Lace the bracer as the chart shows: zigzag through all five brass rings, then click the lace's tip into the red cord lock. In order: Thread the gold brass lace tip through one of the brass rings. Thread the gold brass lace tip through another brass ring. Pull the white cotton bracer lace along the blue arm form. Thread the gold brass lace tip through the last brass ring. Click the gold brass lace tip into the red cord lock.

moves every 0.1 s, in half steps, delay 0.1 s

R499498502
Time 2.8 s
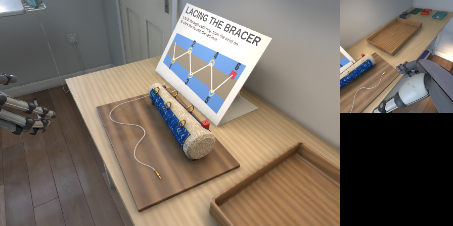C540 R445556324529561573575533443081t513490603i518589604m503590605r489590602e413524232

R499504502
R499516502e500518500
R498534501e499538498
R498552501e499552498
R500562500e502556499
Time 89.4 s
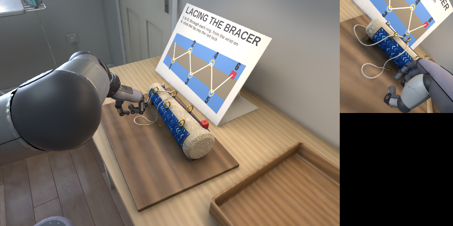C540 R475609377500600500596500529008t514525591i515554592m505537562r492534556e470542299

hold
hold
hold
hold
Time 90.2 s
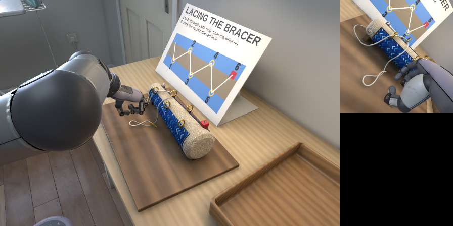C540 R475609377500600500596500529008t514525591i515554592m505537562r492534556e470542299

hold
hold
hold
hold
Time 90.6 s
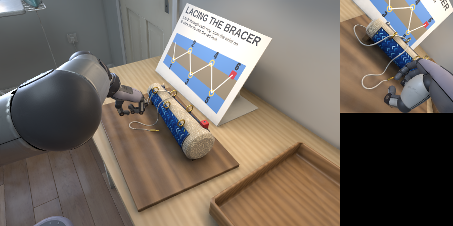C540 R475609377500600500596500529008t514525591i515554592m505537562r492534556e470542299

hold
hold
hold
hold
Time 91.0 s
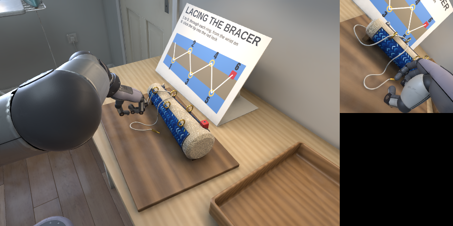C540 R475609377500600500596500529008t514525591i515554592m505537562r492534556e470542299

hold
hold
R501500502498496499500
R501502502495490495500
R503504503492482492500
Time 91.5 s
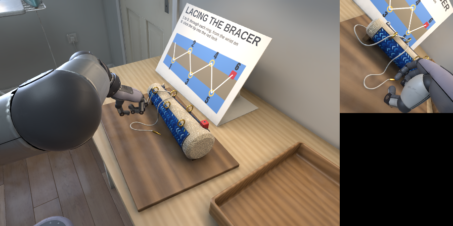C540 R475609377501600500595499531008t514525591i515554592m505537562r492534556e470542299

R505506503489476489500
R507506502488470485500e502506499
R507508502485466481500
R507510502485464481500
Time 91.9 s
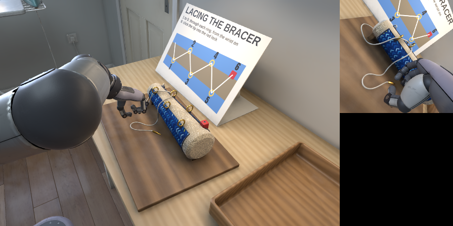C540 R477610377509599493589495545008t514525591i515554592m505537562r492534556e470542300

R507510502483464482500
R507508502483464482500
R507508502485464481500
R506510500485464481500
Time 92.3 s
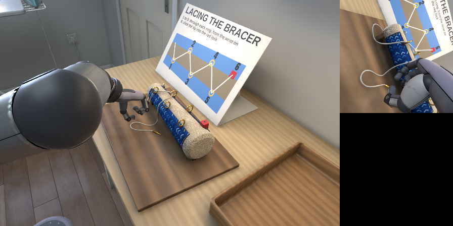C540 R479612377523596487575491565008t514525591i515554592m505537562r492534556e470543300

R506510500485464481500
R506510500483464482500
R509510502483464482500
R509510502483464482500e502506493
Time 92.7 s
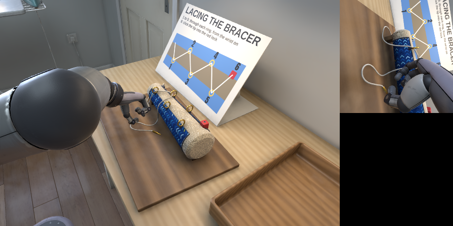C540 R481614377537592484558491581008t514525591i515554592m505537562r492534556e470542300

R508512500485464481500e502508491
R510516499485464481500
R514518498485466483500
R522526496488472487500
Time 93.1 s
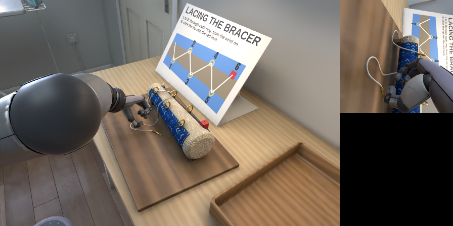C540 R484617377551585485537494593008t514525591i515554592m505537562r492534556e470543299

R528532495491480490500
R529534494
R526532495
R519526495
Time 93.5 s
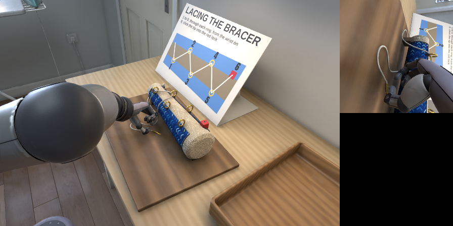C540 R489622376557581487526498597008t514525591i515554592m505537562r492534556e471545298

R513520496
hold
hold
hold
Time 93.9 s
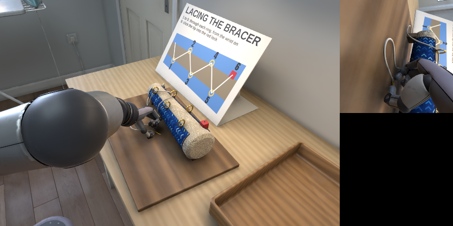C540 R491625376557581487526497597007t514525590i515554592m505537562r492534556e472547298

Rt500504500i500495500
hold
Ri500495500
Ri501495500
Rt500502500i501495500
